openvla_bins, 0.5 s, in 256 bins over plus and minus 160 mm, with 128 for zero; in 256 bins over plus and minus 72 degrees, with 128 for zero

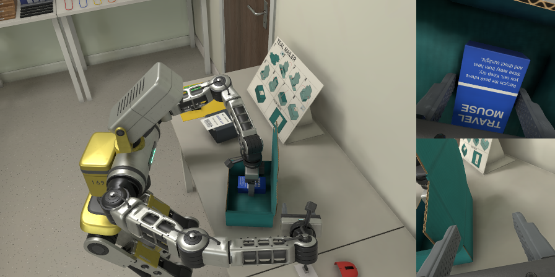R 272 213 1242, 10 -35 93, 99 1 -10, 66. L 163 175 1535, 5 74 67, 9 -68 73, 72. Base. Camera 1187, -6 -74 -67

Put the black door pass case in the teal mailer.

128 128 128 128 128 128 152 120 61 100 127 121 122 168 128 128 128
